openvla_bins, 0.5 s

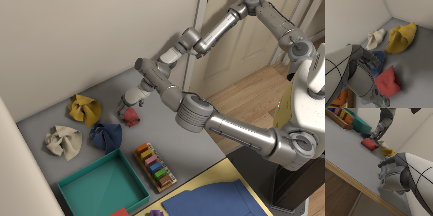R -1 -151 1843, -32 66 68, -72 29 -63, 0, tips 27 86 101, 32 119 131, 5 44 71, -10 41 63. L -139 -1 1671, -12 55 83, 85 -37 37, 84, tips 10 -1 134, 25 -101 136, 6 -101 135, -11 -102 132. Base. Camera 1504, 6 -52 -85

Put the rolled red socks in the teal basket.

128 128 128 128 128 128 0 128 128 128 128 128 128 128 128 128 128 128 128 128 131 134 122 119 133 198 128 126 128 128 129 128 128 129 128 128 129 128 128 128 128
